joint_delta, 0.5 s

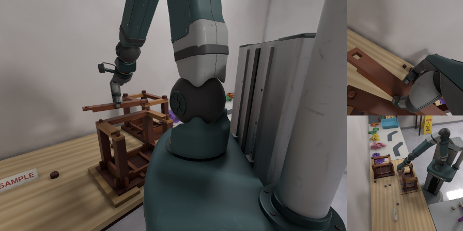R joints 48 3 134 6 10, 372 -316 1082, 8 6 -99, 55 -83 0, 15, tips 15 26 124, 16 68 125, 7 44 63. Torso joints 701. Base. Camera 92 346 1267, 6 -94 -33, -100 -6 0

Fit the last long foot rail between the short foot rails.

R497503498499502485t501513497i502487497m500500500 B382489615
